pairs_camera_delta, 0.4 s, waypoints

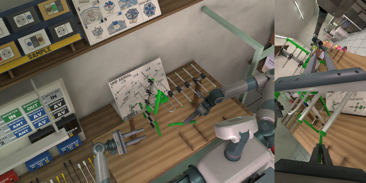R 305 188 1762, -59 62 51, 44 -28 85, 14. L 32 236 1600, 93 -32 20, 29 95 14, 32. Base. Camera 1666, -6 -64 -77

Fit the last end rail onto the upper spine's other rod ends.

R: position x=-123 y=+38 z=-123 rotation rx=-2.7 ry=+19.9 rz=-1.5 grip=-14 | L: position x=-1 y=+0 z=+0 rotation rx=-0.2 ry=-0.2 rz=+0.3 | base forward=+0 left=+0 turn_left=+0.0
